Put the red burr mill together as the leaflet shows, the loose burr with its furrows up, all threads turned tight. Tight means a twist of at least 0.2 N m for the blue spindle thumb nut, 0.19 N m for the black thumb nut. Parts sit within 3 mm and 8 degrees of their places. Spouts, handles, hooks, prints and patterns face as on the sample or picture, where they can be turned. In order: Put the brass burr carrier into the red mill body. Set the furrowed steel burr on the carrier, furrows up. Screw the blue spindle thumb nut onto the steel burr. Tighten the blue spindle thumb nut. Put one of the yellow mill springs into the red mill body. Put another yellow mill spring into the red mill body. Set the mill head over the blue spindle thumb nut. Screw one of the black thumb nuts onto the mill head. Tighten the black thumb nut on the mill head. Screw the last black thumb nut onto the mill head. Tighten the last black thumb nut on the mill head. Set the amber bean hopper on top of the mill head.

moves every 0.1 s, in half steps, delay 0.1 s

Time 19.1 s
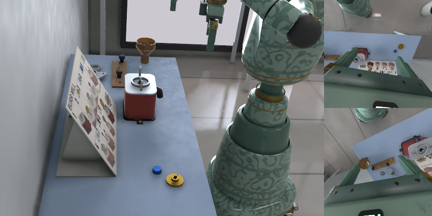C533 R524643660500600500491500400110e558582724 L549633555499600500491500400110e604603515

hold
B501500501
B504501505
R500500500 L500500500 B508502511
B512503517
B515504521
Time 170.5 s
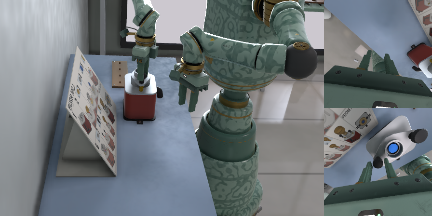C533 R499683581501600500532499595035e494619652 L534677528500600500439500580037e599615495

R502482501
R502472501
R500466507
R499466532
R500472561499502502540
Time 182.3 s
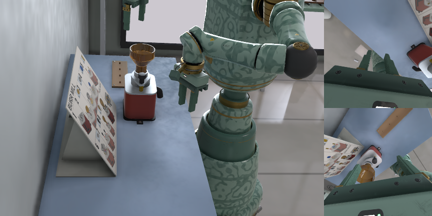C533 R487651621499600501542500591104e486599693 L534677528500600500439500580037e599615495

done
